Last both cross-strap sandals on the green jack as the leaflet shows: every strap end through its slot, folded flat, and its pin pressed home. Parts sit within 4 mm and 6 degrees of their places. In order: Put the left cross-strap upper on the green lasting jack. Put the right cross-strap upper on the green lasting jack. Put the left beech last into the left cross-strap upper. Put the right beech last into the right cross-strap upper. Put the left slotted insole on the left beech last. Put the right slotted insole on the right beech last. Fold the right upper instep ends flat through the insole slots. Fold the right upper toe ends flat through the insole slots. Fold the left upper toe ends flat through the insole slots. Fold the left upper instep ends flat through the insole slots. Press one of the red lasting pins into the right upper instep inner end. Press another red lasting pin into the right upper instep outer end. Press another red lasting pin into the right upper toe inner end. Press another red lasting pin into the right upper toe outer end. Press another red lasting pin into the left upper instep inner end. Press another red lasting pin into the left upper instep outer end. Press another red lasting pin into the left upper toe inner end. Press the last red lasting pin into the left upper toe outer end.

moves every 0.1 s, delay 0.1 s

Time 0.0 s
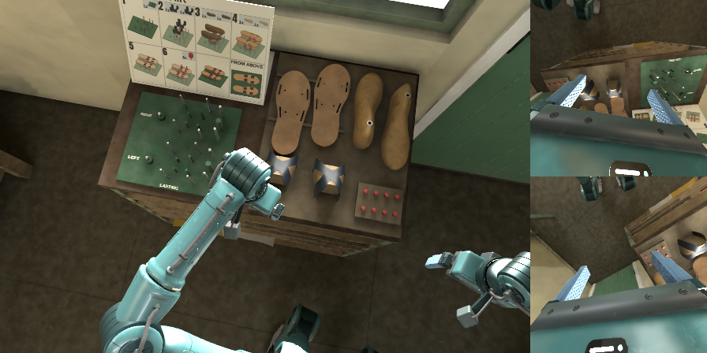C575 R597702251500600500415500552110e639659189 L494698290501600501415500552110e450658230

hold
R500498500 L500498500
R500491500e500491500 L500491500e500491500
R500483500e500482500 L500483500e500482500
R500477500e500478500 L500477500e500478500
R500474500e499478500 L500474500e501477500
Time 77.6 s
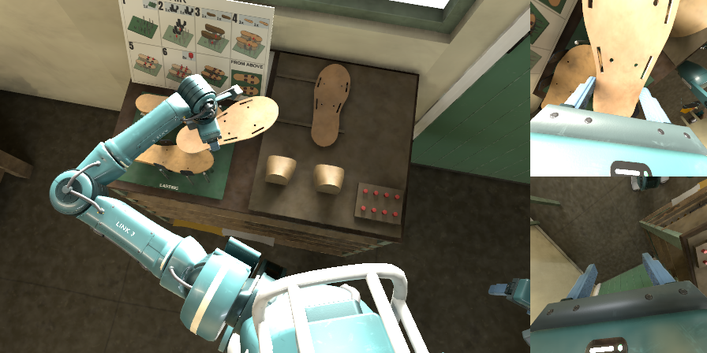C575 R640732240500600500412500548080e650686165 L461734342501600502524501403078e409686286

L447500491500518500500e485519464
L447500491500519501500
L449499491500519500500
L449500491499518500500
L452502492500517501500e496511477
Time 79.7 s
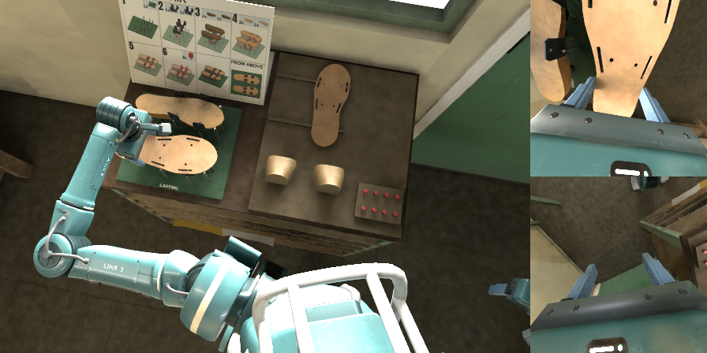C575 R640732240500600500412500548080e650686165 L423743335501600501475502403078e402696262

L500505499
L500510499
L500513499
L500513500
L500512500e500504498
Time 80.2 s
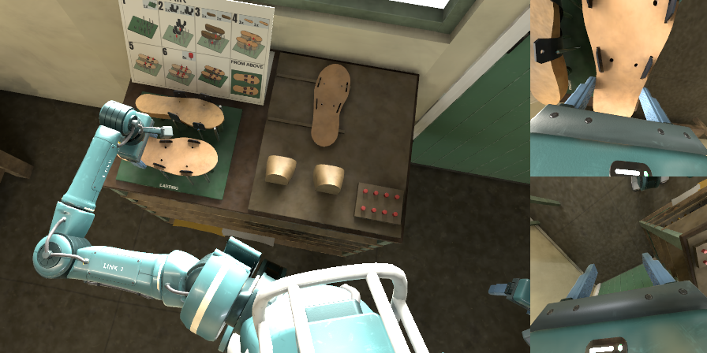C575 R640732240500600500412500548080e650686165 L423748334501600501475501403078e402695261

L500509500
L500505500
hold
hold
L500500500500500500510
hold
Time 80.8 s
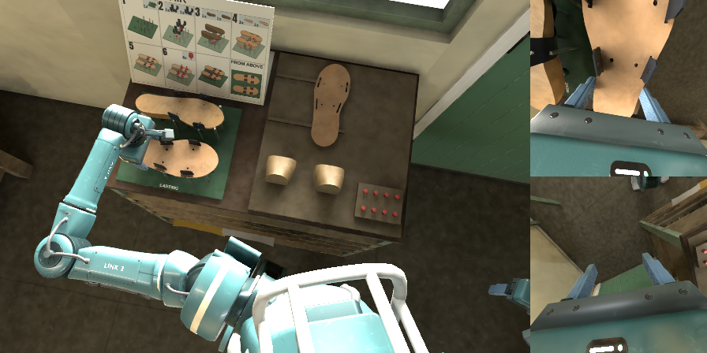C575 R640732240500600500412500548080e650686165 L423751334501600501475502403078e402696261

hold
hold
L500497500
L500486500
L502473501
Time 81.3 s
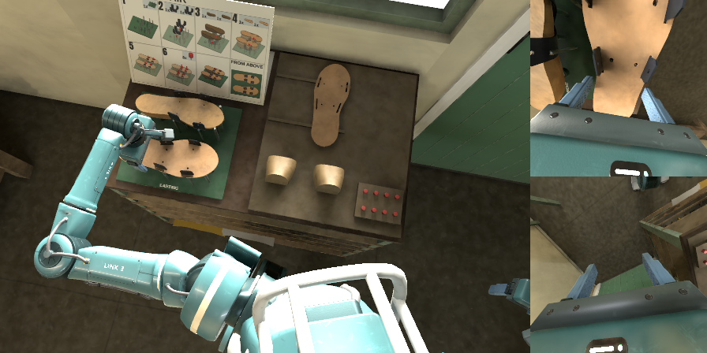C575 R640732240500600500412500548080e650686165 L423749334501600501475502403088e402696261

L511466504500497500500
L522466507500493500500e503495518
L536479511500489500500e505494525
L548494514500486500500e507491531
L553502515500484500500
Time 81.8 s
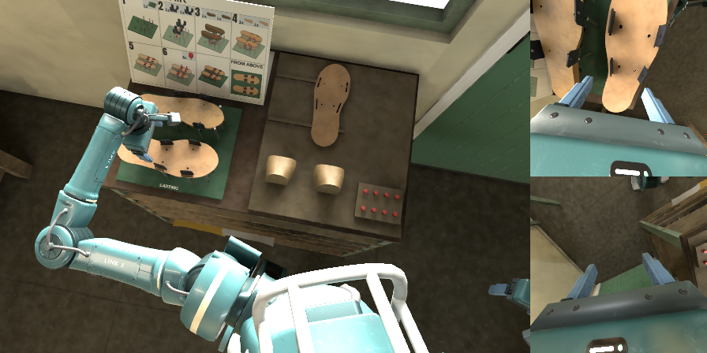C575 R640732240500600500412500548080e650686165 L435735338501600502487502401088e404693272

L554502516500484500500
L553502516500484500500
L553502516500484500500
L553501516500484499500
L553501515500484499503
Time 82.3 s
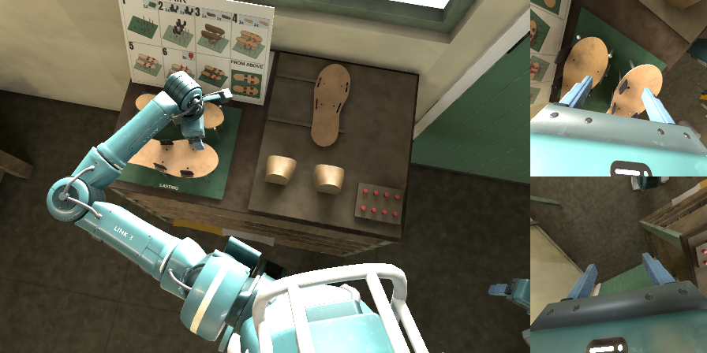C575 R640732240500600500412500548080e650686165 L464736347500600501517501401088e414683294

L553502515501484500500
L553502516501484500500e536483536
L553501516500484499500
L552501516500484499500
L553502516501484500500
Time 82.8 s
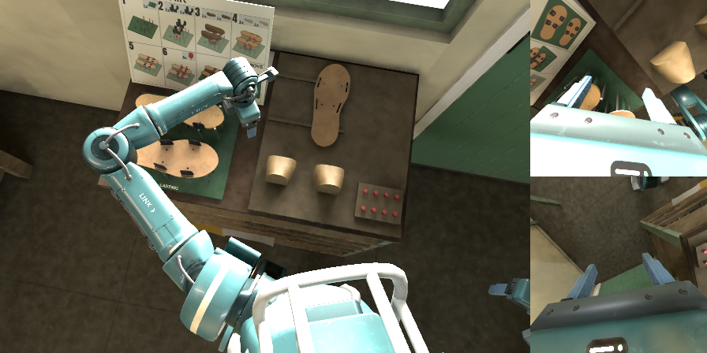C575 R640732240500600500412500548080e650685165 L494737355501600501546500411091e435675313

L554501517501484500500
L553501516501484499500
L552502515501484499500e549496517
L552503516501484500500e553497514
L550506516500483500500
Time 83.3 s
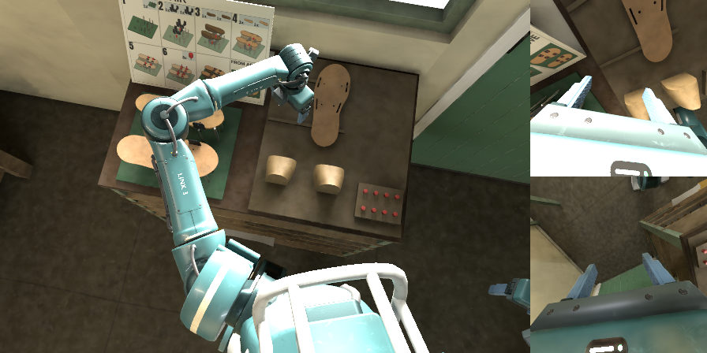C575 R640732240500600500412500548080e650686165 L523737364501600501570500429091e463673325

L543513513500482500500
L535518510501481500500
L526523508501481499500
L520526507501481499500
L514530505501481500500
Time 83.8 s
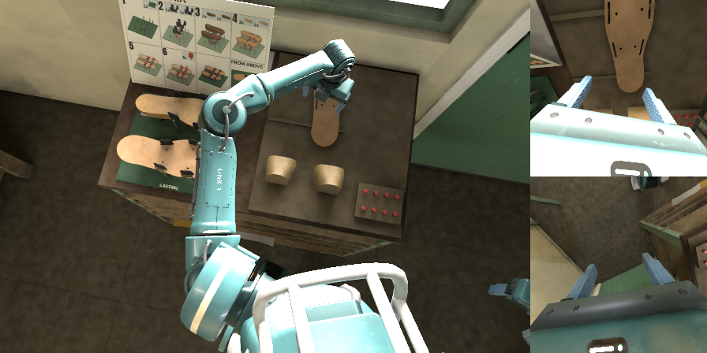C575 R640732240500600500412500548080e650686165 L543747370501600501591499458091e484679327

L511531504501482500500
L508530503500483499500
L507525502500485499500
L504515501501491500500
hold
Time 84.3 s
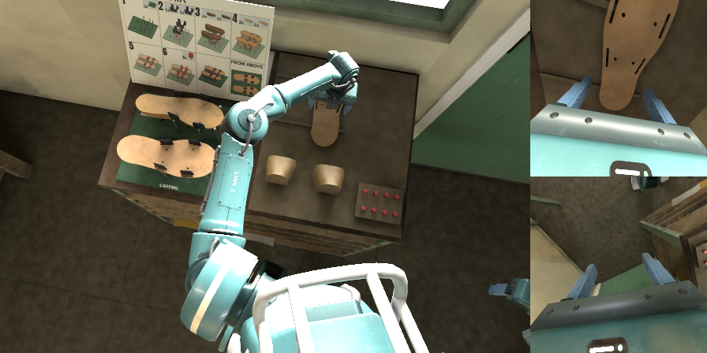C575 R640732240500600500412500548080e650686165 L548762372501600501599499488091e491687326

hold
hold
hold
L500509500
L500517499
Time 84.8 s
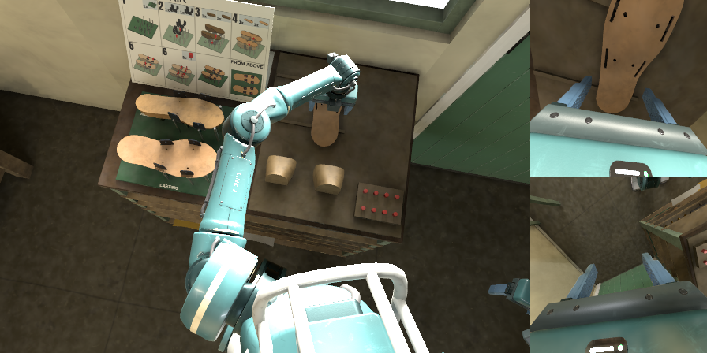C575 R640732240500600500412500548080e650686165 L548763372501600502599499489091e491688326

L500521499
L500520500
L500516499
L500511500
hold
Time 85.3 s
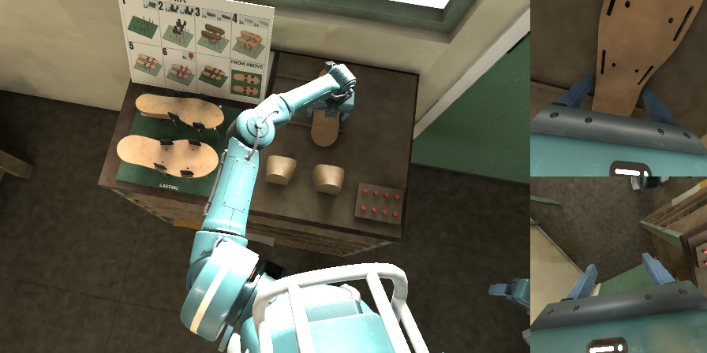C575 R640732240500600500412500548080e650686165 L548773371501600502599499489091e494694325

L500501500
hold
L500500500500500500460
L500500500499500500460
L500500500499500500460
L500500500500500500460
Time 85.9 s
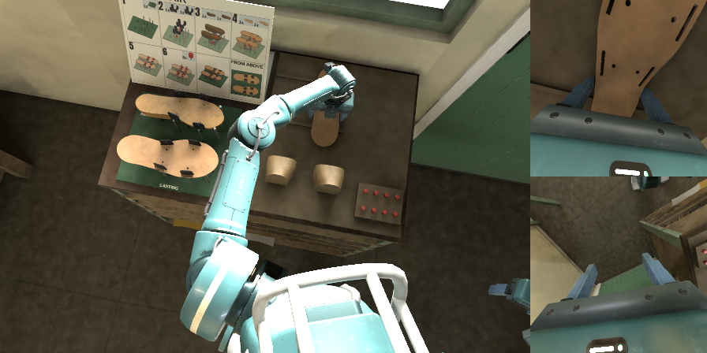C575 R640732240500600500412500548080e650686165 L548773372501600501599499489079e494694324

L500500500500500500490
L500500500500500500490
L500500500500500500490
hold
L500500500
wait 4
L500489499500501500500
L500477498500502500500
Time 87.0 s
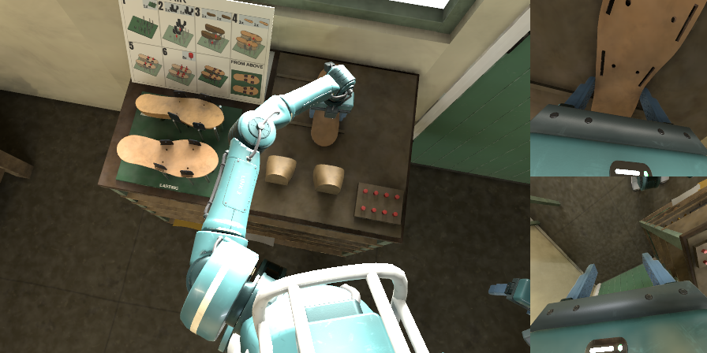C575 R640732240500600500412500548080e650686165 L548773371501600501599499489078e493693325

L499464494500507500500
L497457488500512500500
L495452485500516500500
L493451484500518500500e478468501
L486455486499519500500
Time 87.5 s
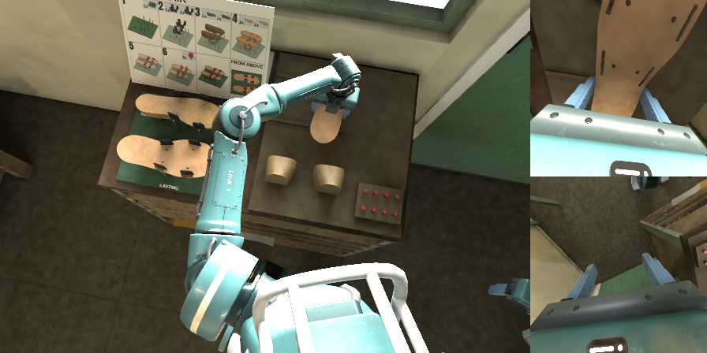C575 R640732240500600500412500548080e650686165 L547754367501600502596499472078e485682327

L477462489499519500500
L464472493499519500500
L454482498499518501500
L448492502499517501500
L445498503500517500500
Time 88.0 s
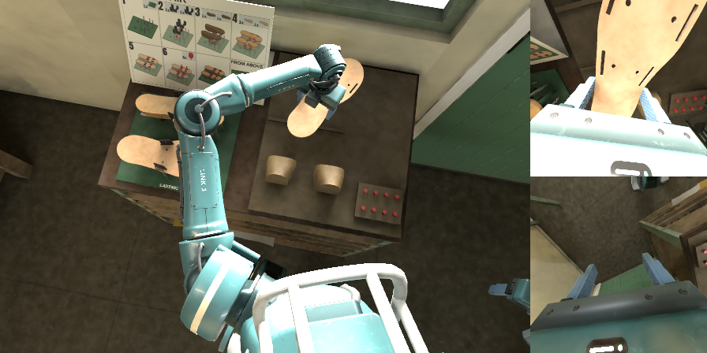C575 R640732240500600500412500548080e650686165 L529735362501600501578500438078e461671324

L445500504500516500500
L445500505499515500500
L445500505499515500500e461504483
L445500504500515500500e463503481
L445500504500516501500
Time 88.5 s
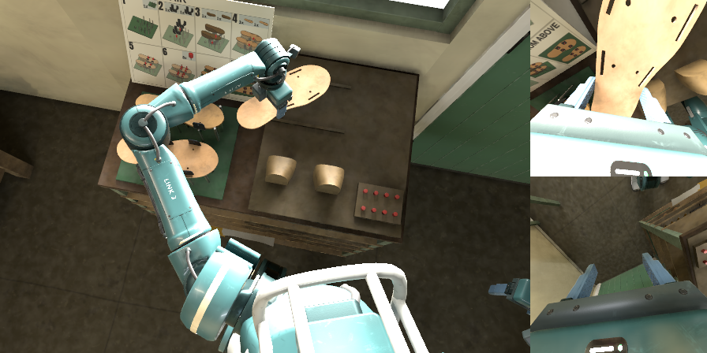C575 R640732240500600500412500548080e650686165 L499735364501600501556500417078e438674315

L445500504500516501500
L445499505500516500500
L445500505500515500500
L445500505500515500500
L447500505500516500500
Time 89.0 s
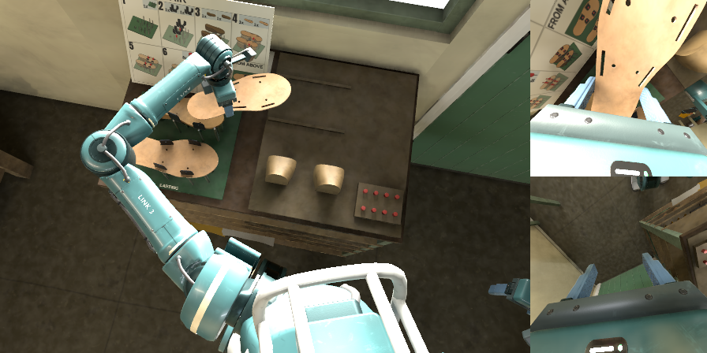C575 R640732240500600500412500548080e650686165 L468735367501600501529501404078e423679304

L446500505500516500500
L446500504500515500500
L446500505500515501500
L449501505500515501500
L466508503500513500500
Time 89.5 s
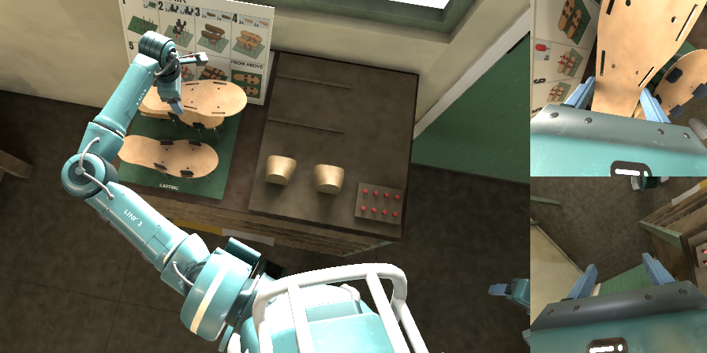C575 R640732240500600500412500548080e650686165 L438735369501600501500501400078e416682296

L483514501500510500500
L494510500
L499503500
hold
hold
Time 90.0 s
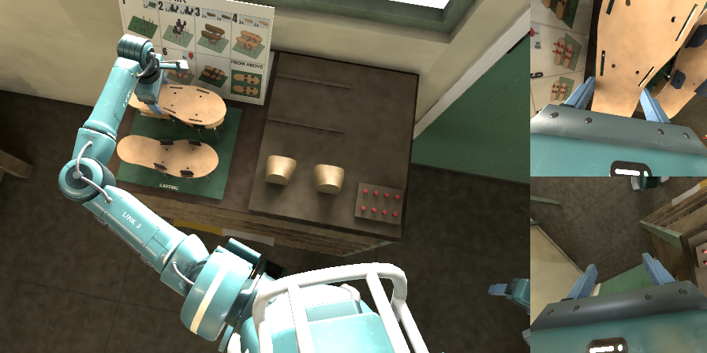C575 R640732240500600500412500548080e650686165 L431739370501600501489501401078e415683296

hold
L501503500
L502506501
L502507501
L501507500
L501506500
L500504500
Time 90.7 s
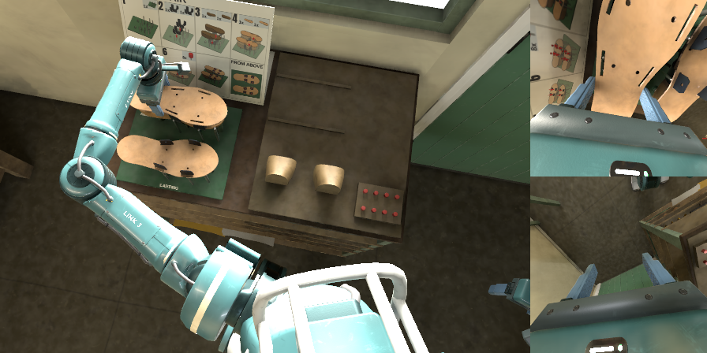C575 R640732240500600500412500548080e650686165 L432743370500600501489501401078e416683296

L500502500
hold
hold
hold
L500504500
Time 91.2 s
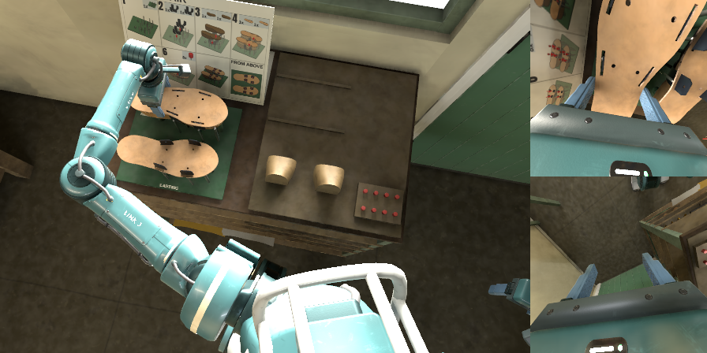C575 R640732240500600500412500548080e650686165 L432744370501600501489501401078e416683296

L500509500
L500513500
L500514500
L500512499500500499500
L500509499
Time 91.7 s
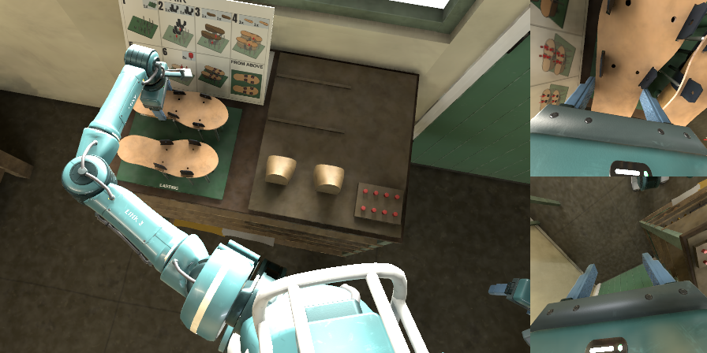C575 R640732240500600500412500548080e650686165 L432750370501600501489501401078e416684297

hold
L500501500
hold
hold
L500500500500500500512
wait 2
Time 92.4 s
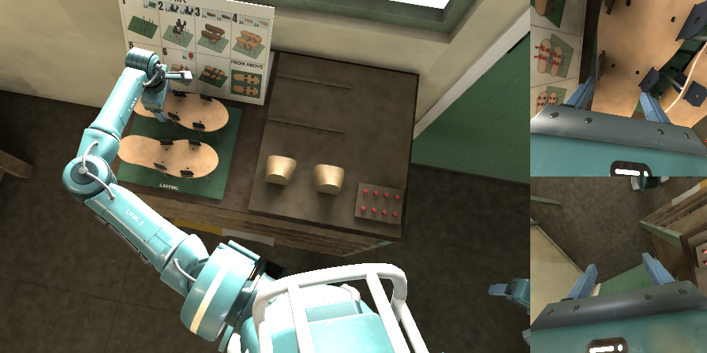C575 R640732240500600500412500548080e650686165 L432751370501600501489501401079e416684297

hold
L502495500500501500500
L505486500500502500500
L511483498500504500494
L519488496500507500500
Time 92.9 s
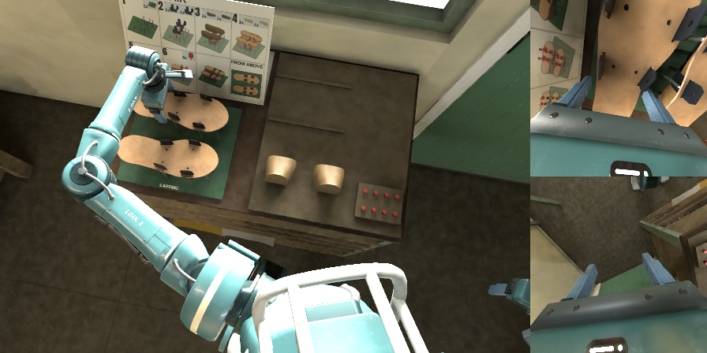C575 R640732240500600500412500548080e650686165 L433747370501600501487501401090e416683296

L520495496500508500484
L514499498500505500500
L506501499500502500484
L503502500500501500500
L502502500500501500490
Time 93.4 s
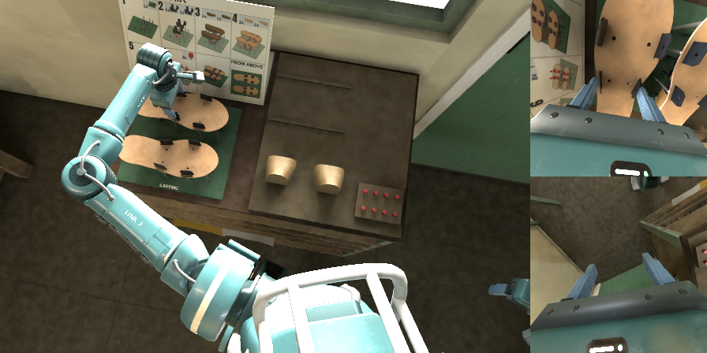C575 R640732240500600500412500548080e650686165 L440745368501600502478502403060e416683297

L502502500500500500487
L501504499500500500481
L501506499
L501507500
L501508500
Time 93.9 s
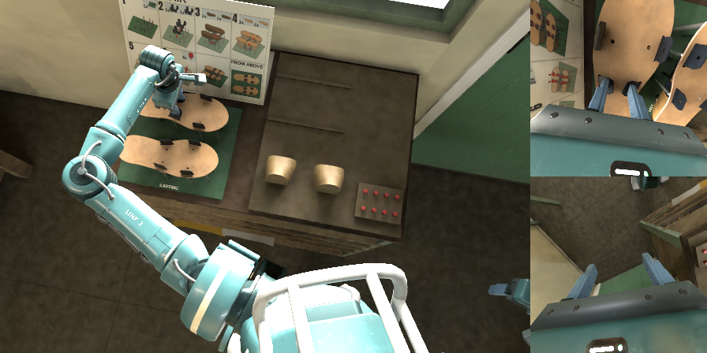C575 R640732240500600500412500548080e650686165 L441748368501600502477502403035e416684297

L500506500e501498501
Le501497501
hold
hold
hold
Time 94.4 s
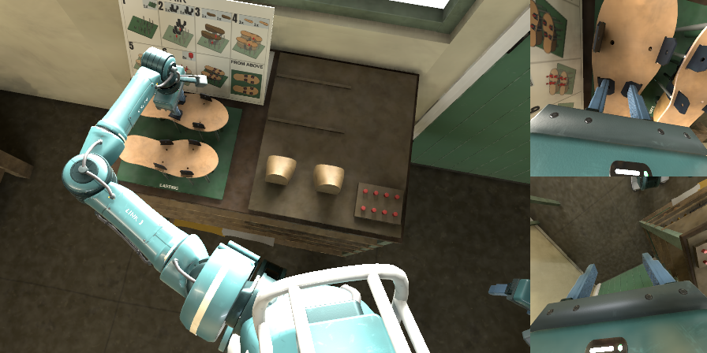C575 R640732240500600500412500548080e650685165 L441749368501600502477502403034e417683297

L500491500
L501479500500500500514
L507476498
L514483496500500500525
L517492496
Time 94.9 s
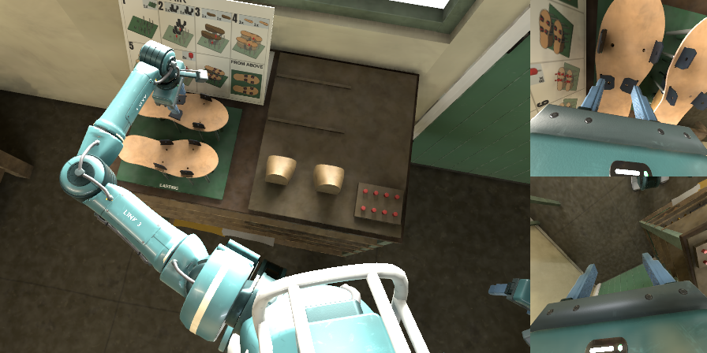C575 R640732240500600500412500548080e650685165 L444741367501600502477502403057e416682297

L517498496500501500523
L517500495
L518500495500501500522
L518501495
L516503495500500500508
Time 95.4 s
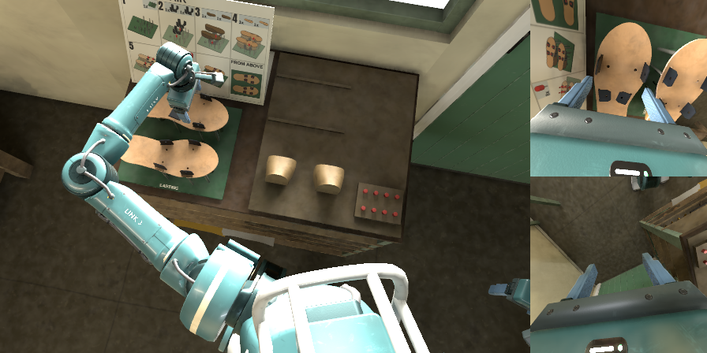C575 R640732240500600500412500548080e650685165 L454740365501600502476502403095e417682298

L512510496
L507515498499501500484
L503513500
L501507500500500500473
L500504500
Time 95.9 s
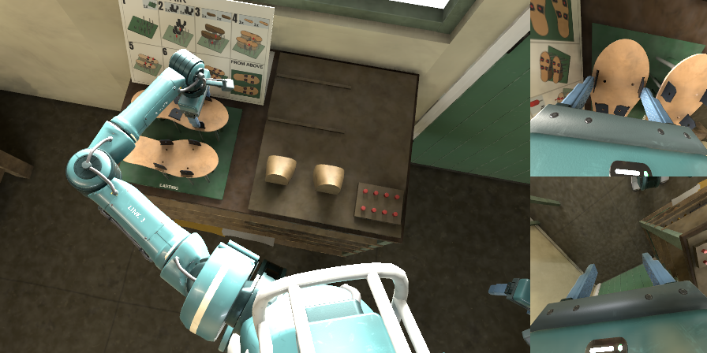C575 R640732240500600500412500548080e650685165 L458745364500600501475501403074e419682300

L499503500500500499490
L499504500500500499490
L500506500500500500486
L500508499
L500508500
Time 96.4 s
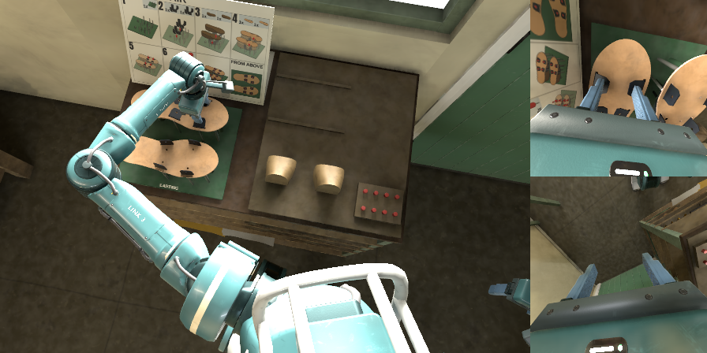C575 R640732240500600500412500548080e650685165 L458748364501600501475501403050e419683300

L500505500
L500503500
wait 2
L500491500
L500481498500499500511
L497477485500498500500
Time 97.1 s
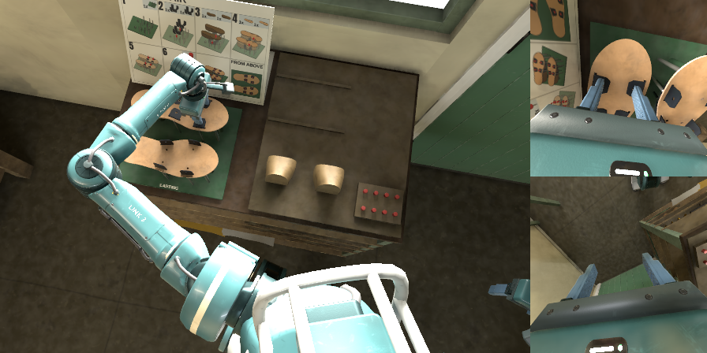C575 R640732240500600500412500548080e650685165 L458746364501600501475501403052e418682299

L494481470500497500519
L492489462500496500500
L492497458500496500519
L492500457499496500500
L492501457499496500514e484511465
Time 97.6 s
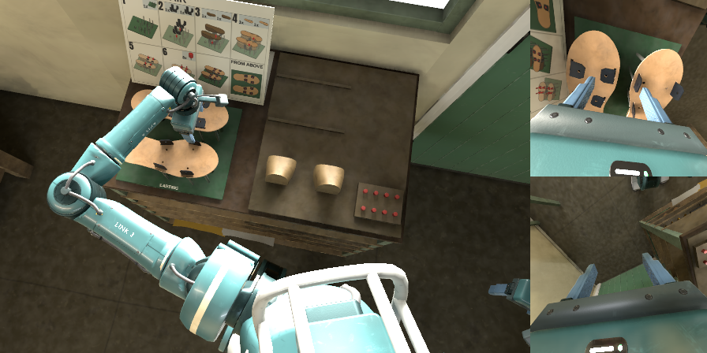C575 R640732240500600500412500548080e650685165 L454740346500600502482502402089e408685283

L493505462499496500500e487513467
L494510470499496500493e491509474
L497512483
L499512493499500500483
L500508500
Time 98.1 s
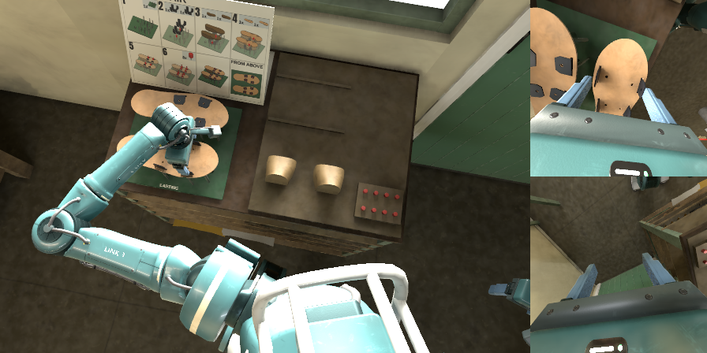C575 R640732240500600500412500548080e650685165 L451743330500600501488501401087e403688272

L500509501500500499481
L500509501
L500509499501500499483
L500507499501500500500
L500506500
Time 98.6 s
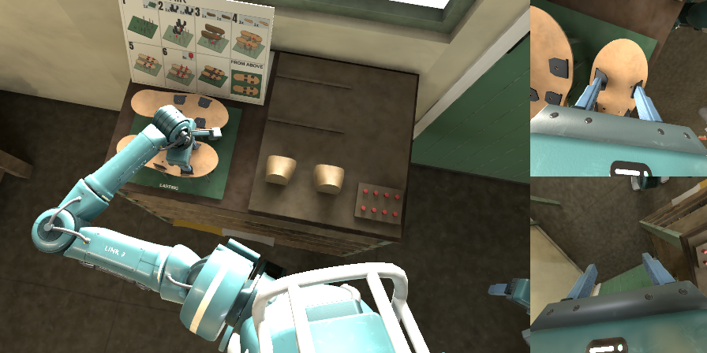C575 R640732240500600500412500548080e650685165 L451746330501600501487501401051e403688271

L500507501
L500507501
L500505500
hold
hold
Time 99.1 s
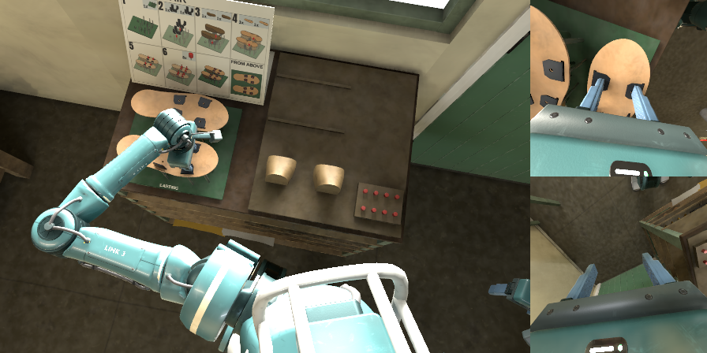C575 R640732240500600500412500548080e650685165 L451749330500600501487501401050e404688272

L500488500
L497476500500500500515
L485477502500500500500
L472485504499501500530
L464493505e497505486
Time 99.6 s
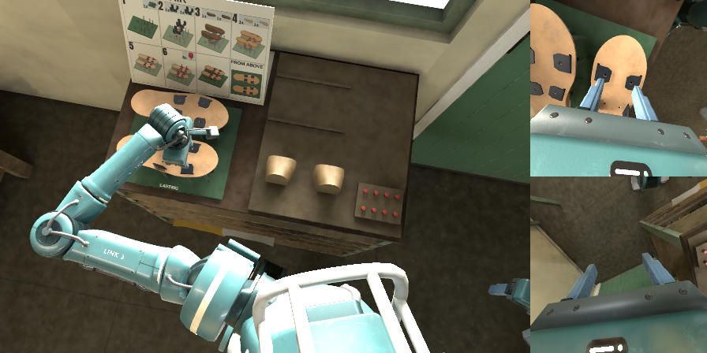C575 R640732240500600500412500548080e650685165 L447741331500600501487501401050e403689268

L465500504500501500500e497506485
L475509502500501500500e498504489
L486516501500501500511
L495514501
L500511499499500501485
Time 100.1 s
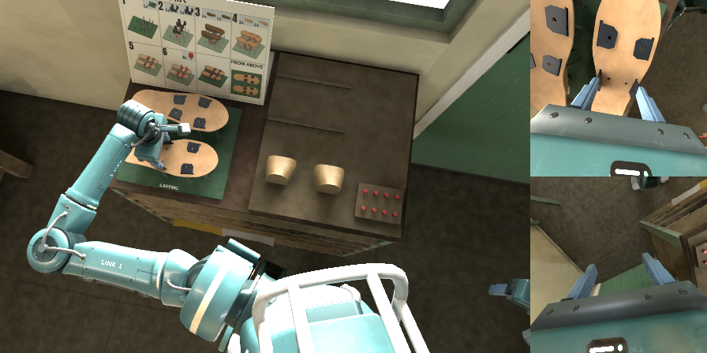C575 R640732240500600500412500548080e650685165 L433743333501600501485501401065e402690264

L501512499
L501512498499500500480
L501514498
L501513500499500500497
L501512501
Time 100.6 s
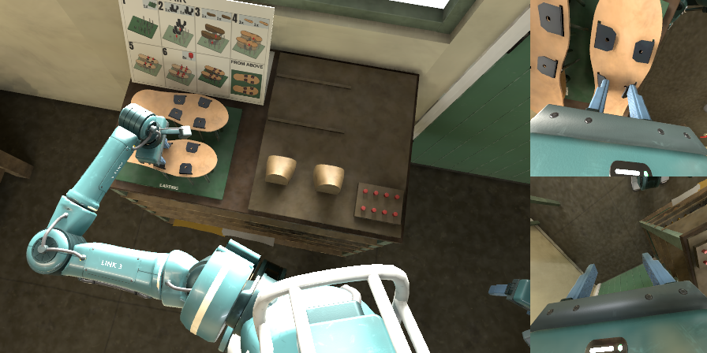C575 R640732239500600500412500548080e650685165 L434746332500600501485501401034e402690264

L501508501
L501504500
L500502500
hold
hold
L501488500500501500493
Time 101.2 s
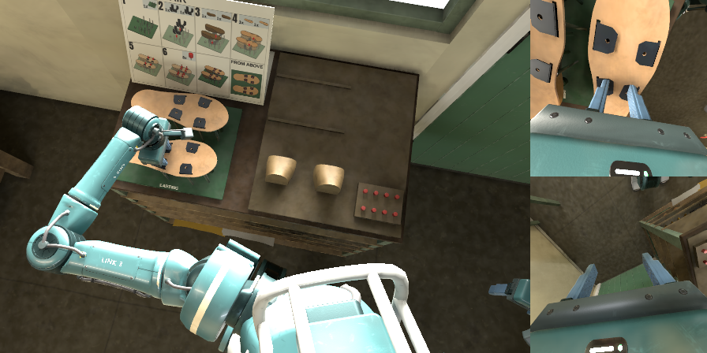C575 R640732240500600500412500548080e650685165 L434749332500600501485501401034e402690264

L505476499500503500490
L522477497500503500500e502503508
L541486494500502500500
L552494493
L554499492500500500500
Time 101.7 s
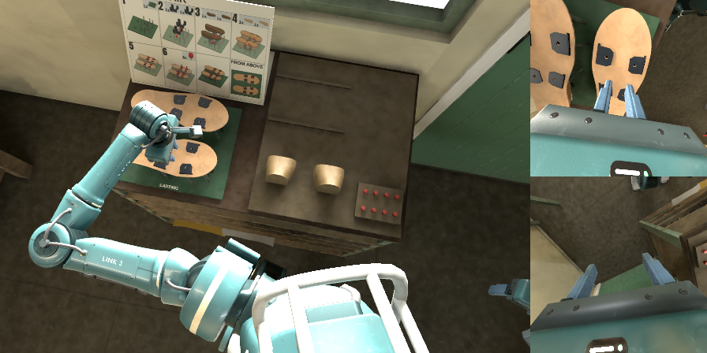C575 R640732240500600500412500548080e650685165 L447740330500600501481501402024e403689270

L554501492
L554501492
L555501492
L554500492
L555500492
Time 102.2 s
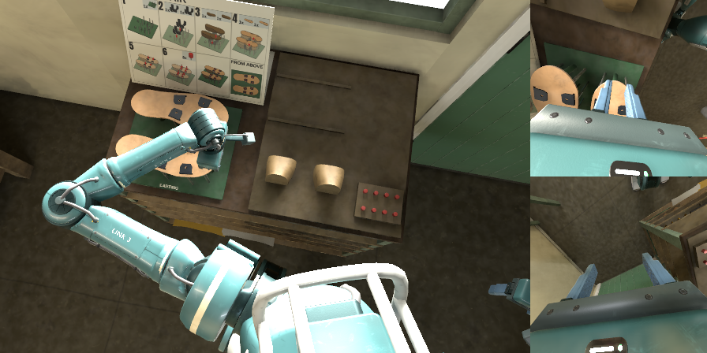C575 R640732240500600500412500548080e650685165 L477741326500600501482501402024e413683291

L555500492e535487543
L554501492e540486542
L554500493501500500500
L554501492
L555501493
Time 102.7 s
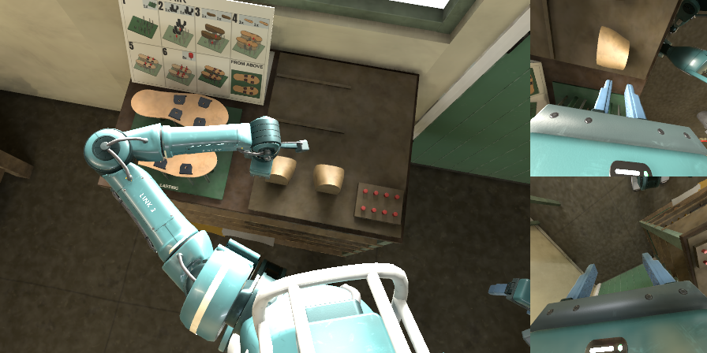C575 R640732240500600500412500548080e650685165 L507741322500600501481501402024e436677314

L555500493
L555500492e556493522
L555501492e557494517
L555501493e556497512
L555501493
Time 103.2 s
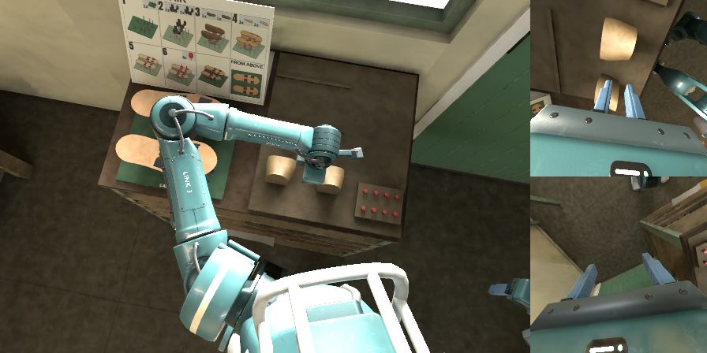C575 R640732240500600500412500548080e650685165 L537741317500600501482501402024e467674326

L555502493
L553509493
L549519493
L540530495
L530538496
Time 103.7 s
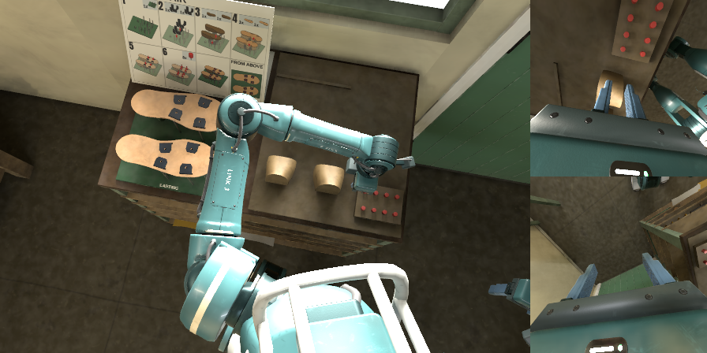C575 R640732240500600500412500548080e650685165 L566747313500600500482500402024e495680325

L518537498
L509530500
L503517501
hold
L500501500
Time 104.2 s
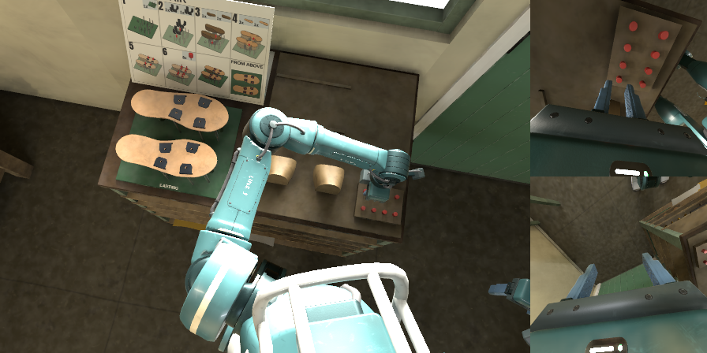C575 R640732240500600500412500548080e650685165 L573762312500600500482501402024e502687323

hold
hold
hold
L500506500
L501513500501500500497
L501516500
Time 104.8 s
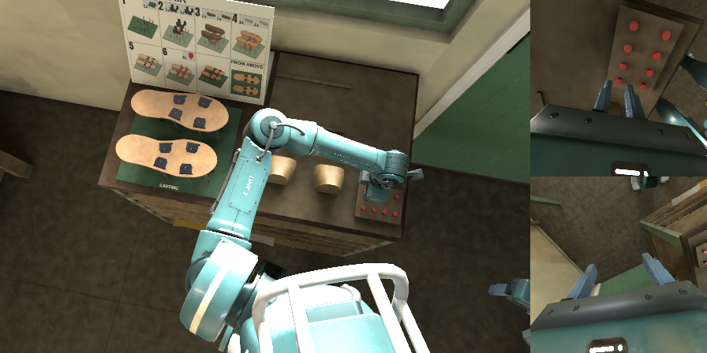C575 R640732240500600500412500548080e650685165 L574765312501600501481501402021e502689323

L501515499500500500500
L500511500
L500506500
L500503500
hold
